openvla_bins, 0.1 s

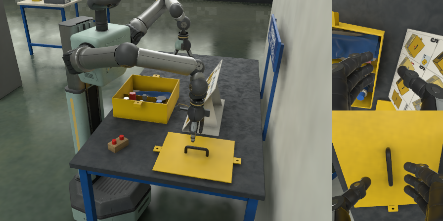R 127 104 1411, -3 87 49, 24 -47 85, 56, tips 0 -38 145, 23 36 147, 0 36 147, -23 36 146. L 95 -277 1849, -1 88 48, 99 7 -10, 41, tips 0 26 145, 23 -33 146, 0 -32 147, -23 -33 147. Base. Camera 912, 1 -87 -49

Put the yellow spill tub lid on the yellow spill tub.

128 128 128 128 128 128 113 128 128 128 128 128 128 128 128 128 128 128 128 128 128 128 128 128 128 83 128 128 128 128 128 128 128 128 128 128 128 128 130 126 130
